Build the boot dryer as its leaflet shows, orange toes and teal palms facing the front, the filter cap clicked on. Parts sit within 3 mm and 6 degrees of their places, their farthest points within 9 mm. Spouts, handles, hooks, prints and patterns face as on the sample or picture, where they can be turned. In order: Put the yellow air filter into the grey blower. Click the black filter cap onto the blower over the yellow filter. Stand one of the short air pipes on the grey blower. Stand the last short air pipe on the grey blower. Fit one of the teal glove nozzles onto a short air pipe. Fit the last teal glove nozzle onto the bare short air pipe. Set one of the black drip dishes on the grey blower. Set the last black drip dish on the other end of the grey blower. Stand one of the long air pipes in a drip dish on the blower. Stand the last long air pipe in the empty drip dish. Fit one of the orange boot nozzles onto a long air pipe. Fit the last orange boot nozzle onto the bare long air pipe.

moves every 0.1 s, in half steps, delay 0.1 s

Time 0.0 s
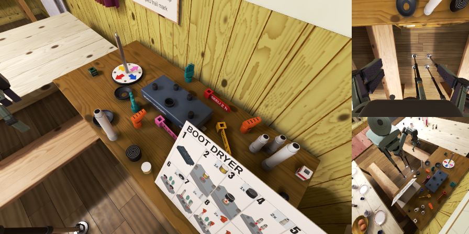C556 R385602318501600500567500425120e309573280

hold
R500496500
R500486500e500486500
R500480500e500478500
R500482500e500480500
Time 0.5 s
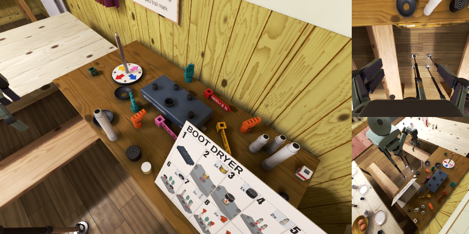C556 R385600318501600500567500425120e310572280

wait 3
R500500500
hold
R512506496500502500460
R531512489500508500460
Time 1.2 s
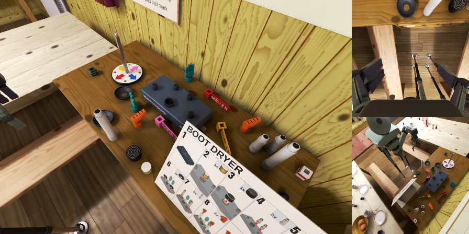C556 R385599318500600500567500425120e310570280

R558524481500516500460
R585536473500526500460e538492553
R606546468500536498461e555492568
R614548466498542498500e567494579
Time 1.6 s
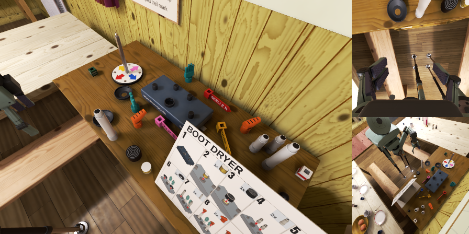C556 R396604314500600500558500419100e314569287

R616552466498546498500e580500585
R618552466500546498500e590502585
R618554468499546496500e599504580
R619554470499544496500e609506574
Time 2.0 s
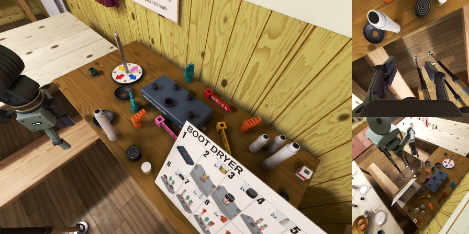C556 R420614307500600499531499405069e330568303

R621556471502542498500e624530580
R619554474502536498500e631542573
R620556476502532500500e632538559
R620558478502528500500e634524540
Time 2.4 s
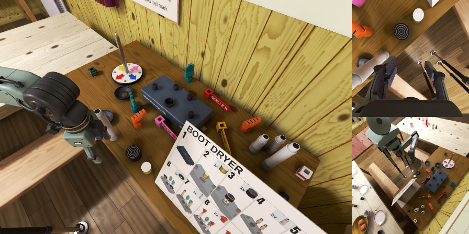C556 R443625301500600499502499400069e355572319

R614560480502524500500
R603560486502518498500
R580552492502512498500
R554536496502508498500
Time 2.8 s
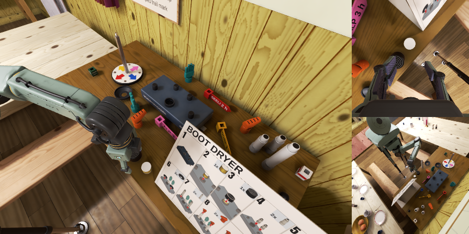C556 R468639297499600500484500401069e385579326

R530520499
hold
hold
R500500500
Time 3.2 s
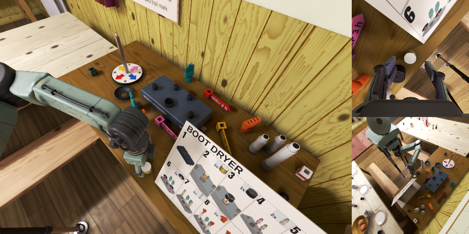C556 R474642296499600500481500402069e389580326

hold
hold
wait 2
R500516502
R500532502498500500500e500508502
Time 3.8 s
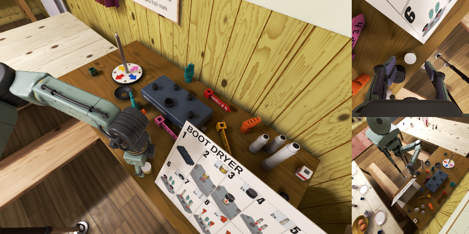C556 R474643296500600501482501402069e389580326

R498546502e499518504
R498546500500500500493e499524506
R498540500e503520504
R500528500
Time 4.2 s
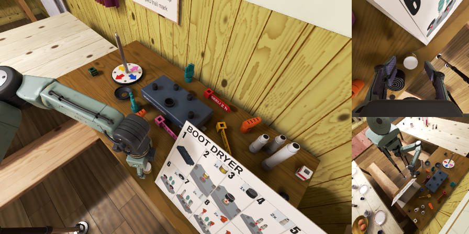C556 R474652297500600500482500402063e389585327

R500512500
hold
hold
R500500500500500500470
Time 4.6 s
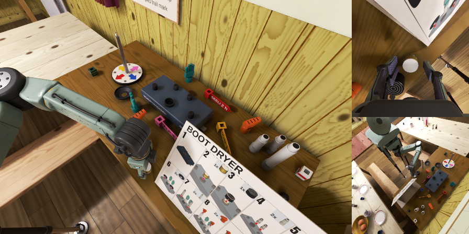C556 R474654297500600500482500402062e389585327

hold
hold
hold
hold
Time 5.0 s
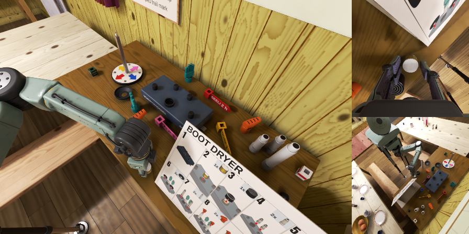C556 R474654297500600500482500402043e389585327

hold
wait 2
R507482509
R515462522
R532442548498498500500
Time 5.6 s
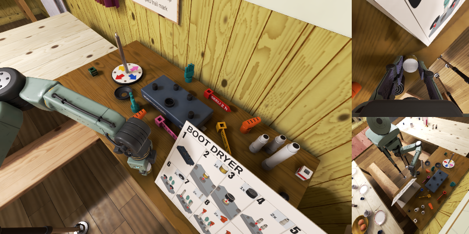C556 R474653297500600500482500402036e389585327

R541434573e519476493
R548430592496496501500e527478492
R548430600496494501500e531480491
R542434605498494500500e537484490
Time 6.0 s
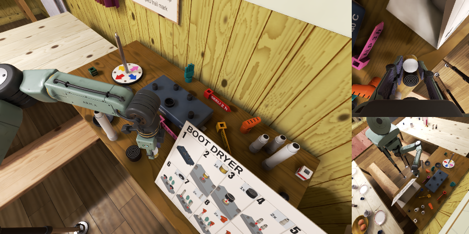C556 R482640311499600498483498401036e393581326

R539436611500494500500e543486489
R536442616502494500500e549486487
R532450617504492499500e554486484
R529460621506492499500e557490479
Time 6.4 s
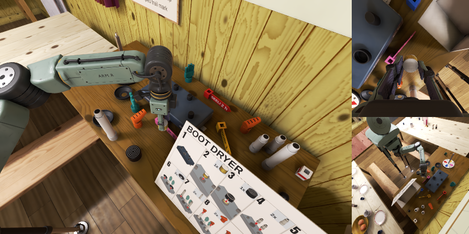C556 R490627333499600495488495401036e402578324

R523474622506492499500e563498476
R515498613506494499500
R509516598506494499500
R505526572
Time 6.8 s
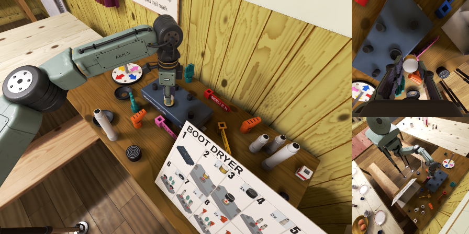C556 R495621357500600497493497400036e416578319

R501522544
R501514522
hold
hold
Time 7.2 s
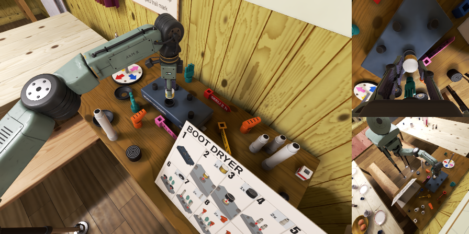C556 R495625368500600499494499400036e423582317

hold
hold
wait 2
R498512500
R498526500
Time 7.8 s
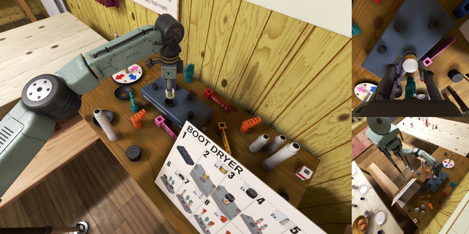C556 R495626368500600499494499400036e423582317

R496534501
R496532499502500500500
R498530498
R498530500
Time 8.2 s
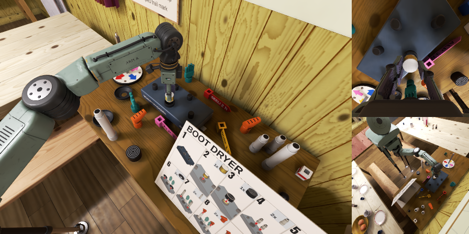C556 R495632368500600500494500400036e420584319

R500528500
R500524500e499504504
R500522500
R500518500
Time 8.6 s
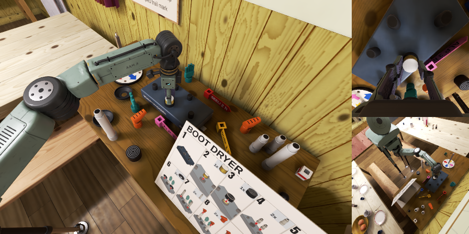C556 R495638368500600500494500400036e418587320

R500514500
hold
hold
R500500500
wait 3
R500500500500500500520
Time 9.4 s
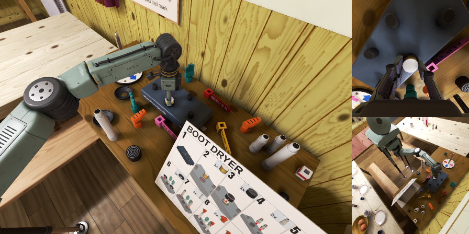C556 R494639368500600500494500400036e418587321

hold
hold
hold
hold
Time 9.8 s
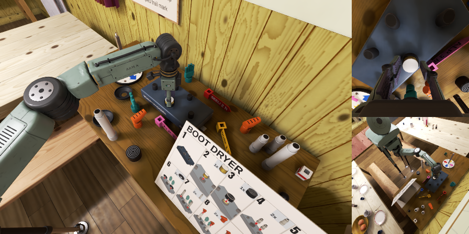C556 R494639368500600500494500400052e418587321

hold
R500492500500500500529
R500474500
R495456493
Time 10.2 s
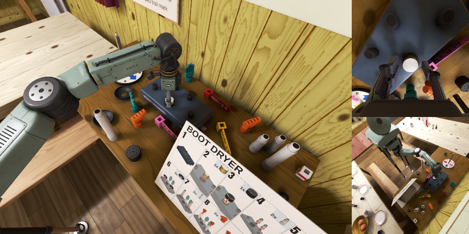C556 R494638368500600500494500400057e418587321

R481444470500498502500
R467444444
R455456420498500502500e416462517
R445474403e403466517
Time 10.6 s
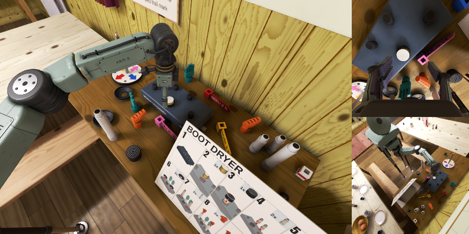C556 R489627358499600501495501400085e407580323

R438494396496500503500e407478514
R435510393e411490512
R435524393e416498509
R438534396e422506506
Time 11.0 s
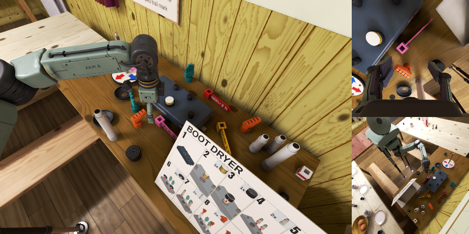C556 R478627339499600500495500400085e392577325

R436546397e426510503
R439552404498500498500e433510500
R449554417
R457550432
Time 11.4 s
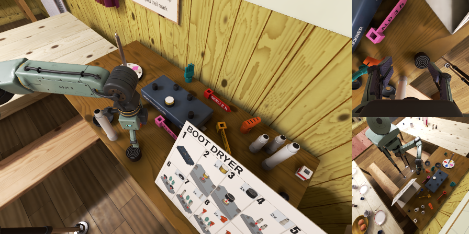C556 R464637317500600501495501400085e374578325

R473540454
R486526474
R494514489
hold
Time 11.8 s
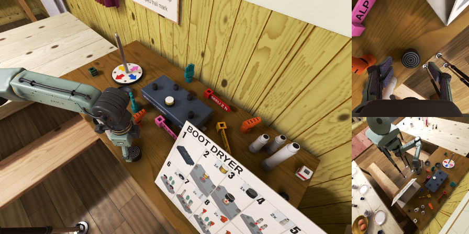C556 R460643311499600500495500400085e371581326

R500500500
hold
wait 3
R498518500
R498536500502502498500
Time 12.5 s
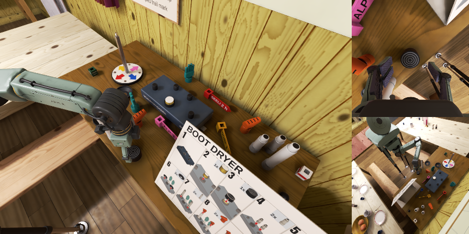C556 R460644311499600500495499400085e371582326

R498552502e497522505
R498556502502500498497e501522504
R498548500500500500500e501518504
R498530498
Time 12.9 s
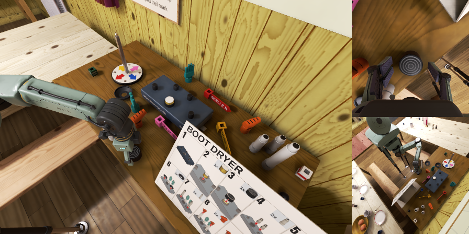C556 R460655311500600500495500400082e371586327

R500514500
hold
hold
R500500500500500500464
hold
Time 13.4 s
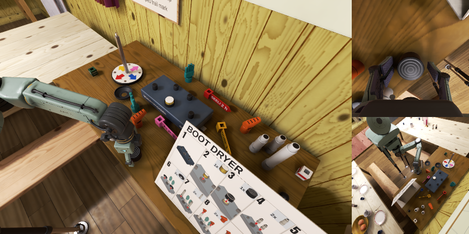C556 R460657311500600500494500400082e371587327

hold
hold
hold
hold
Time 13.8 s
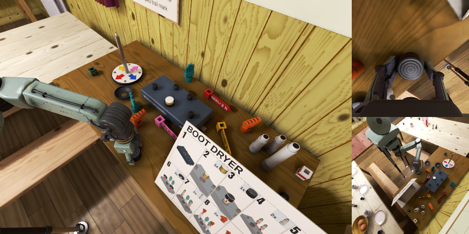C556 R460657311500600500494500400058e371587327

hold
hold
hold
hold
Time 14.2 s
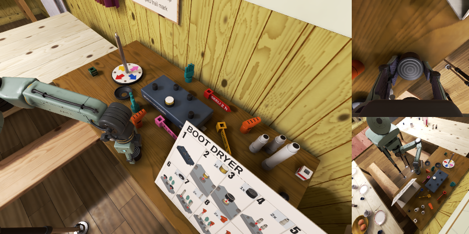C556 R460657311500600500494500400056e371587327

R500478500
R500450500
R501420508e495460491
R500400516502502500500e494450487
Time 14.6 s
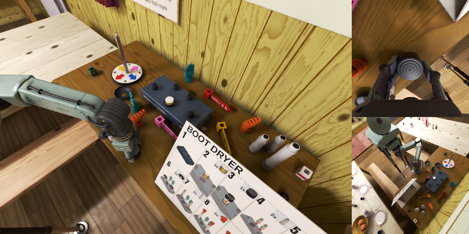C556 R460650311500600500494500400056e370585327

R503400530e496452486
R506410542502502500500
R506436540
R504462528
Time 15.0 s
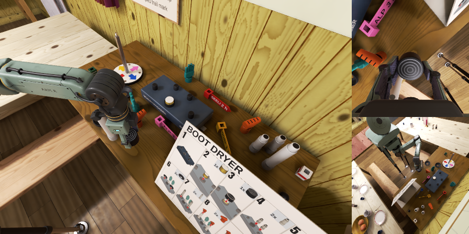C556 R460631318501600501493501400056e370576324

R502484514
hold
hold
R500500500
hold
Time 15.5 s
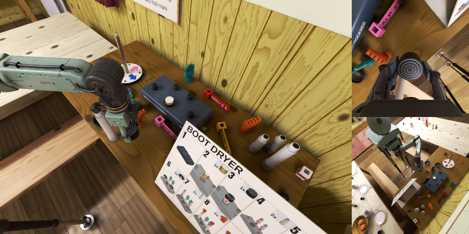C556 R461627320501600502493502400056e370575324

B503500500
B513500502
B527500504
B542501506
B553501506
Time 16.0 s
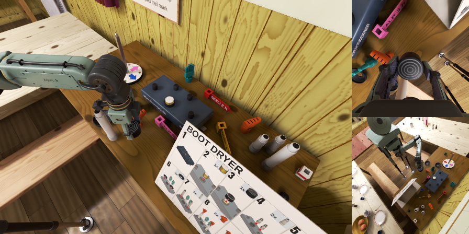C556 R463627324501600502493502400056e373575327

B560501507
B565501508
B566501509
B562501509
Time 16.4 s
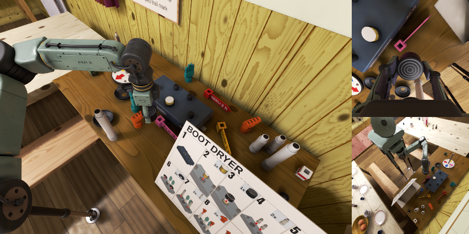C556 R480627345501600502496502400056e392575349

B555501508
B545500506
B532500504
B517500502
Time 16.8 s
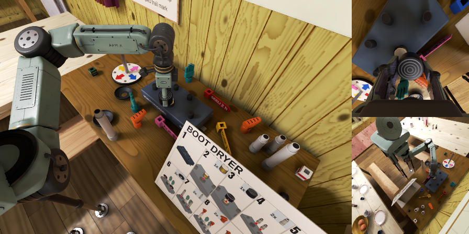C556 R493628363501600501498501400056e404575363

hold
hold
hold
hold
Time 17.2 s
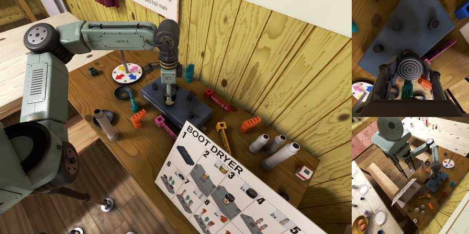C556 R495627365501600502498502400056e404575364

hold
hold
hold
R499508508498502500500
R498516514498506500500
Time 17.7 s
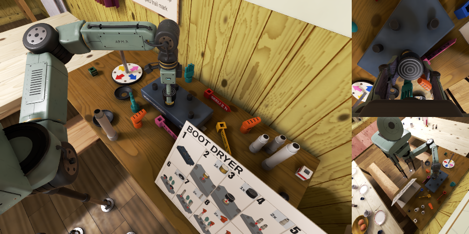C556 R495627365501600502498502400056e404575364

R498518516498506500500
R500514512
R499508506
hold
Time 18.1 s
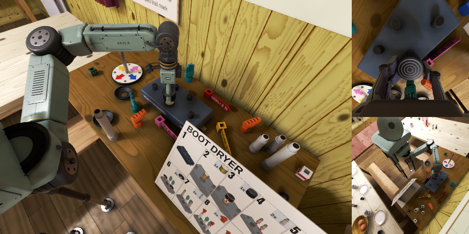C556 R494631368500600500495500400056e404578365

hold
hold
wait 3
R500510498
R500520498
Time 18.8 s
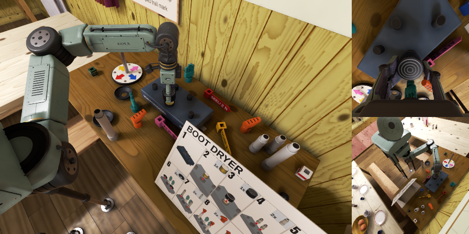C556 R494631368501600501495501400056e404578365

R500526498
R500524500
R500522500
R502522500
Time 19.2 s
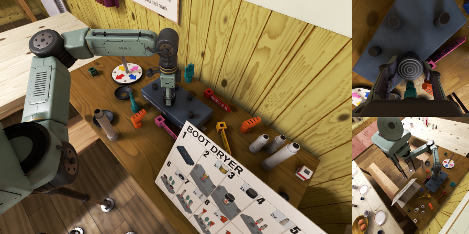C556 R494636368500600500495500400056e404581365

R502522500500502500500e502506502
R500522500e498502500
R498520500500500500500
R500520500
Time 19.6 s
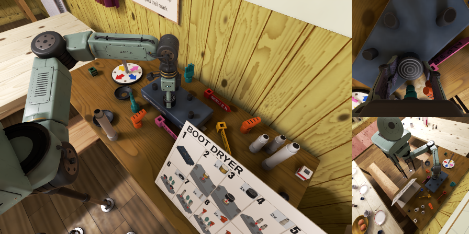C556 R494640367500600500494500400056e404582366

R500522500
R500526500
R500528500
hold
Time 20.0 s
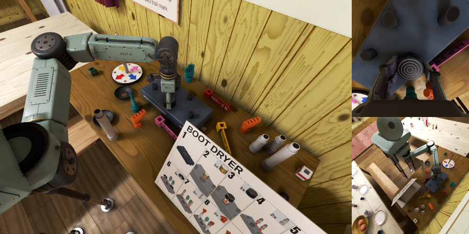C556 R494642368501600501494501400056e404583366

hold
R500510500
R500496500
R500494500
hold
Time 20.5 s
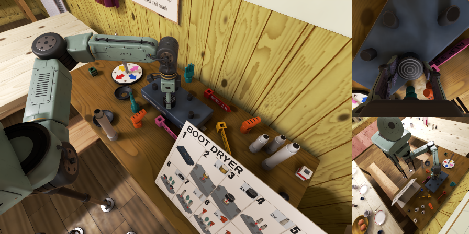C556 R494642368501600501494501400056e404583366

hold
R500496500
R500498500498500500520
R500500500
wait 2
